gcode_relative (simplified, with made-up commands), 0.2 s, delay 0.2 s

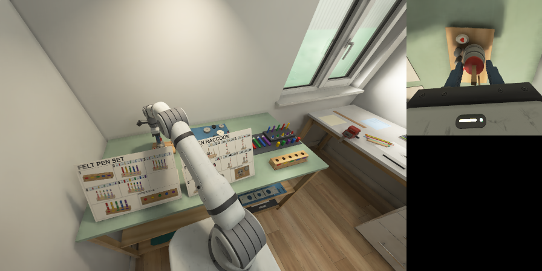R 741 210 100, 0 0 -100, 100 -6 0, 47. Base. Camera 3 124 755, 70 -23 -68, -31 -95 0

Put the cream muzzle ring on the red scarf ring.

G91 G1 X0.1 Y-39.0 Z8.5 A0.0 B0.0 C0.0 S51.5
